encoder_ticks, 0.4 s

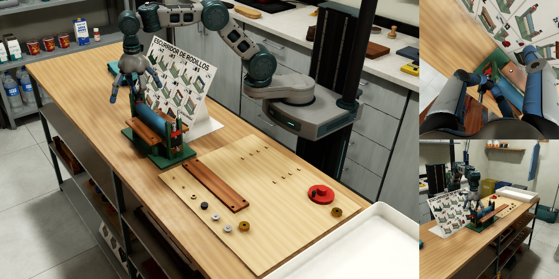R joints 29 -5 35 65 1 81 -116, 634 -267 165, 0 0 -100, -2 100 0, 18, tips 0 -19 157, 98 0 155, 0 18 157, -97 0 156. Torso joints 590. Base. Camera 1209 986 875, -48 -67 -56, -81 59 0
2374,1988,2442,2782,2062,2966,733,18,0,-19,157,98,0,155,0,18,157,-97,0,156,590,0,0,2048

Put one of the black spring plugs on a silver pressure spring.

2374,1988,2443,2786,2062,2962,733,23,0,-22,157,98,0,155,0,21,157,-97,0,156,590,0,0,2048
